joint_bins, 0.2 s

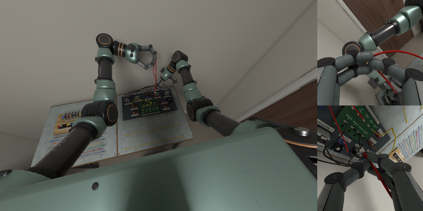R joints 40 2 63 39 -103 -131, 605 -112 240, -5 59 -80, -74 52 43, 0, tips 0 -8 146, 12 4 148, -12 1 146. L joints 53 -14 58 68 -103 -21, 580 -106 471, -26 -92 -28, -70 38 -61, 0, tips 0 6 130, 12 -3 131, -12 -3 131. Torso joints 889. Base. Camera 122 -15 812, 49 -11 -86, -22 -98 0

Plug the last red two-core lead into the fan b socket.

111 135 155 135 133 154 1 128 128 128 128 128 128 128 128 128 123 125 134 124 130 130 1 128 128 128 128 128 128 128 128 128 128 128 128 128
